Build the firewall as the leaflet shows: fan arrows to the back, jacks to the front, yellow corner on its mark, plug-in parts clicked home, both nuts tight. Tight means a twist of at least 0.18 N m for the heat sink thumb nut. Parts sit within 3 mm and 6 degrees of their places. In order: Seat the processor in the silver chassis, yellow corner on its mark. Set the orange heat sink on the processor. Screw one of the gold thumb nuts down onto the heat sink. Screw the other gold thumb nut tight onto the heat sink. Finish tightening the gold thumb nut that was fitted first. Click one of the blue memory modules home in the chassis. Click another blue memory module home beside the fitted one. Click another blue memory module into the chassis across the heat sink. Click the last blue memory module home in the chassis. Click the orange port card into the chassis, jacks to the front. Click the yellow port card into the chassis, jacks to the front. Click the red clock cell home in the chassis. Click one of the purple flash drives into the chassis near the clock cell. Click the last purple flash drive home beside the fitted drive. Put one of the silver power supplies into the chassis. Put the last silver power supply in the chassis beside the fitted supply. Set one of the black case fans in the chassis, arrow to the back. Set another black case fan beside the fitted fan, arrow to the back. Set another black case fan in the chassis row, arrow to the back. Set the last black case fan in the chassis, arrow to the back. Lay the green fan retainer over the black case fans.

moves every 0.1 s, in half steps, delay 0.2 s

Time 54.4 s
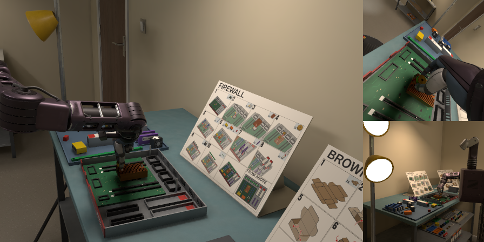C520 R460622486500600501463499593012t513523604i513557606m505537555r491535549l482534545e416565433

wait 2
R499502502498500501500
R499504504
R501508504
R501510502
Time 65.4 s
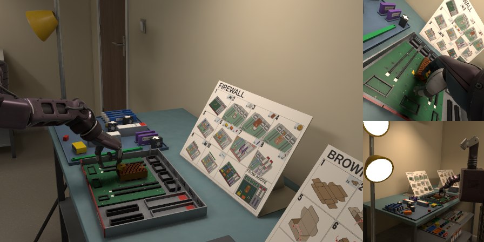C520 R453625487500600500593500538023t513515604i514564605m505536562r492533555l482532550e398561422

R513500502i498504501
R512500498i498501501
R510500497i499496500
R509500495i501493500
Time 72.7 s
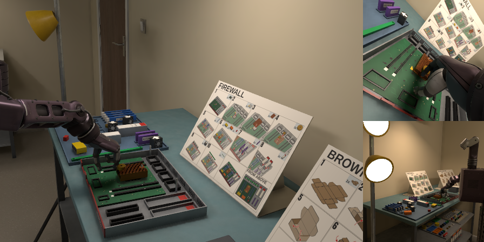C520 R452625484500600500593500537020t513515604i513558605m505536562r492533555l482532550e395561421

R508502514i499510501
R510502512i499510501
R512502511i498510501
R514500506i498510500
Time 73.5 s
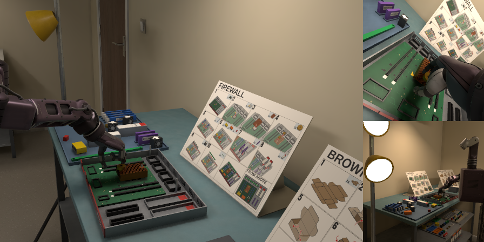C520 R455625488500600500593500538025t513515604i513569605m505536562r492533555l482532550e400562423

R509498495i501494500
R506498494i501493500
R506500492i501493499
R505500490i500493499
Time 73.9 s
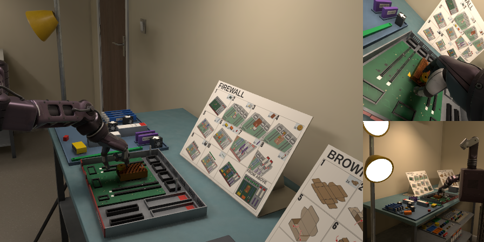C520 R457625487500600500593500538025t513515604i512569606m505536562r492533555l482532550e400562423

R502500487
R498500486i500493499
R496500487
R494498487i500491499
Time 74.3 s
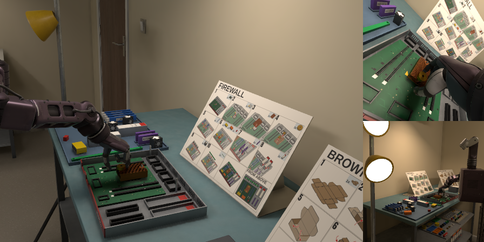C520 R458625485500600500593500538025t513515604i513567605m505536562r492533555l482532550e399562423

R492498488i500490499
R488500489
R487500491i501490499
R486500494i501490499
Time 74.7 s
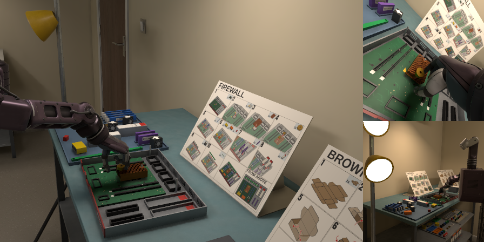C520 R458625482500600500593500538024t513515604i512566605m505536562r492533555l482532550e397561422

R487500498
R485500500
R485500505
R485500507i501499501
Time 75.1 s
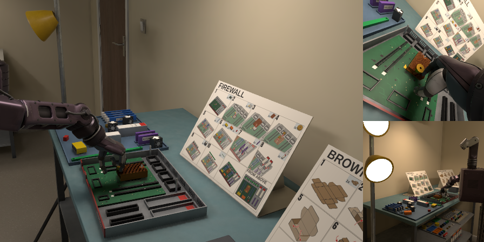C520 R456625480500600500593500537021t513515604i512559604m505536562r492533555l482532550e395560421

R490500507i500505501
R490500509i500506501
R491500511i500506500
R492500515i501506501
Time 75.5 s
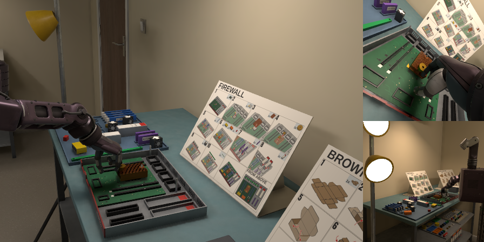C520 R453625481500600500593500537020t513515604i513558605m505536562r492533555l482532550e393560421

R495500518i501507501
R498500520
R500500519i501508500
R501502518i500509500
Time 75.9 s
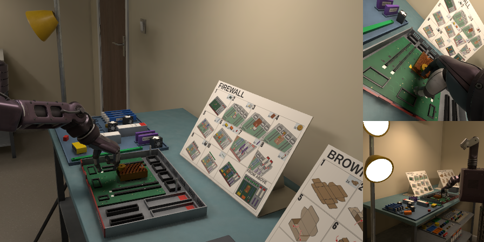C520 R452625482500600500593500537020t513515604i513559605m505536562r492533555l482532550e394561421

R505502517i500510500
R505502517i499511501
R508502514i499512501
R510502514i499512501e514508504
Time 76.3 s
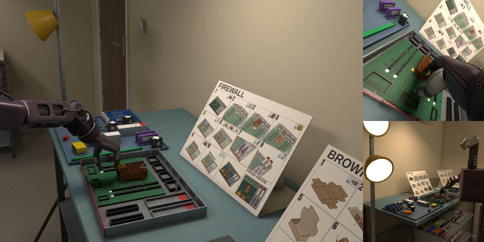C520 R452625485500600500593500538020t513515604i514559605m505536562r492533555l482532550e396562421

R514502510i499512500e512508505
R515502508i498510500e512506505
R514500504
R511498503i498502500
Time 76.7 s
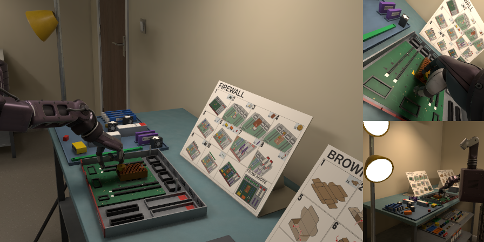C520 R454626488500600500593500538025t513515604i514568606m505536562r492533555l482532550e398563423

R509498501i499496500
R508500500i501492500
R509500495
R508500493i501494500
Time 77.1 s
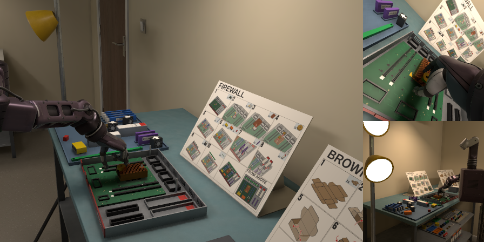C520 R456625488500600500593500538026t513515604i512570606m505536562r492533555l482532550e400563423

R505500490i500495499
R505500488i499495499
R502500485
R500500485i499493499
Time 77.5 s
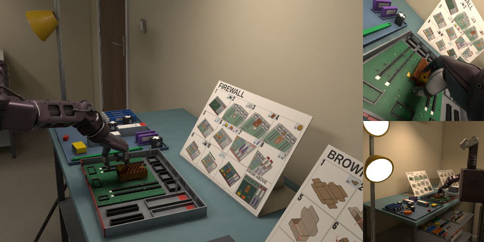C520 R458625486500600500592500538024t513515604i514567605m505536562r492533555l482532550e400563423

R498500486i499492500
R494500487
R492498488i500491500
R490498488i501490499
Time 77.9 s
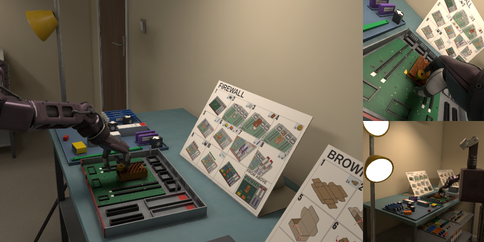C520 R458626484500600500593500538025t513515604i512567605m505536562r492533555l482532550e399562423

R488500493
R486500496i502490499
R486500496
R485500498
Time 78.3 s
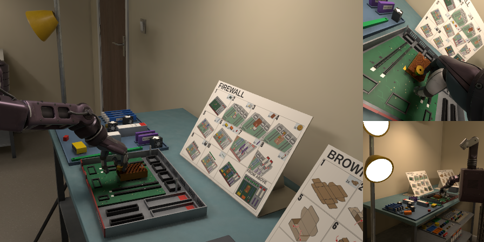C520 R457626481500600500593500537023t513515604i511564605m505536562r492533555l482532550e396561422

R484500503
R485500507i501499499
R490500507i500504500
R490500509i500506501
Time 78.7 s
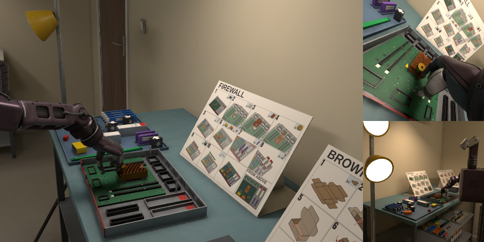C520 R454626480500600500593500537019t513515604i513556605m505536562r492533555l482532550e394561421

R491498511i500507501
R492498515i500507501
R495500518i500507501
R498500520i500508501
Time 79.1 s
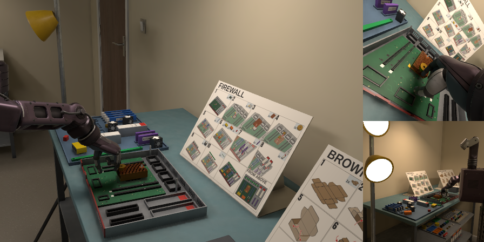C520 R452625481500600500593500537021t513515604i513559605m505536562r492533555l482532550e393561421

R500500519i500509501
R500502519i500510500
R500502519i500511500
R500502519e511510503
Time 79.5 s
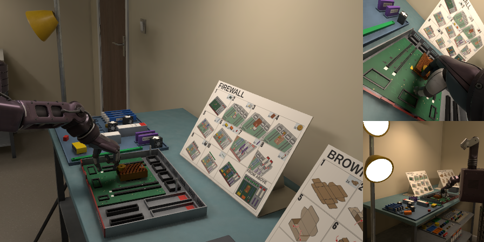C520 R452625484500600500593500537020t513515604i513559605m505536562r492533555l482532550e394562421

R501502516i500511501e507510504
R500500515
R500500515i499508500
R497500511i499502500
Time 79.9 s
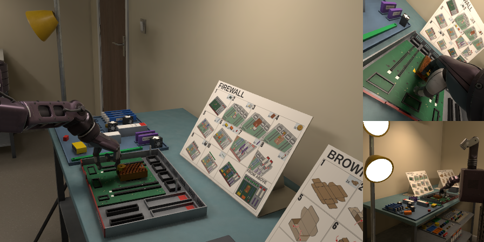C520 R451626487500600500593500538024t513515604i513567605m505536562r492533555l482532550e396563422

Ri500495500
Ri500493500
hold
hold
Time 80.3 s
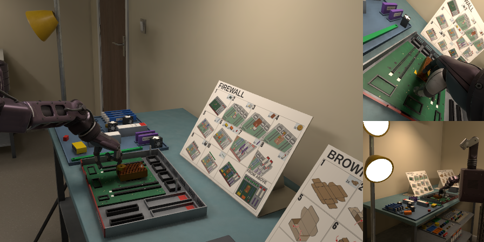C520 R451626488500600500593500538025t513515604i513569606m505536562r492533555l482532550e398564422

R501498502i500498500
Ri500499500
R499496502
R499494502
R499482504500498500500
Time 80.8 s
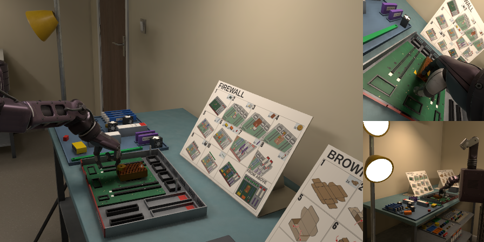C520 R451625488500600500593500538023t513515604i513564605m505536562r492533555l482532550e398564422

R497470511t500499500
R492468530500494500500
R489474553500492500500
R484484578500488500500
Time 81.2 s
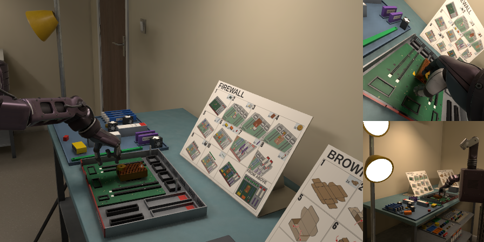C520 R451622489500600500592500538023t513515604i513564605m505536562r492533555l482532550e397562422

R479490596500486500500
R476494608500484500500
R477498609500484500500
R477500609500484500500
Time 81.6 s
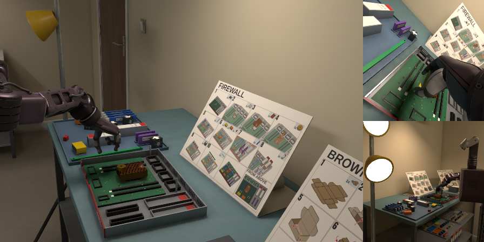C520 R448618502500600500589500545024t513514604i513564605m505536562r492533555l482532550e408563428

R475500610500484500500
R475500610500484500500
R474500608500484500500
R474500608500482500500e560500609
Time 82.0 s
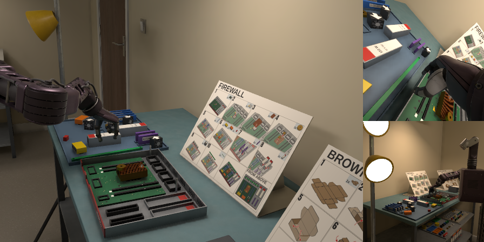C520 R444618525500600500583500555024t513514604i513564605m505536562r492533555l482532550e428564444

R474500608500482500500e548498611
R476498608500484500500e538496612
R474500608500484500500e529498610
R474498608502484499500e519498609
